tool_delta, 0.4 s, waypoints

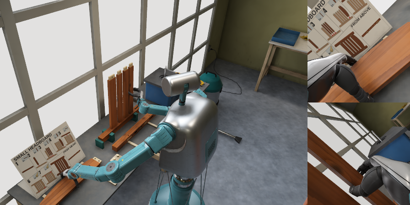R -109 1167 1742, -84 -2 54, 54 1 84, 43, tips 14 18 125, 20 76 126, 4 76 125. L -450 1446 1075, 1 100 0, 84 -1 -54, 96, tips 15 15 121, 21 -111 122, 4 -108 124. Base. Camera 1474, 3 59 81, 100 -6 0

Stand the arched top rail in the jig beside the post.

R499500500500499500513t501494500i500508500m500506500 L500500501501500500479t501473504i499521505m500510502 B499500500
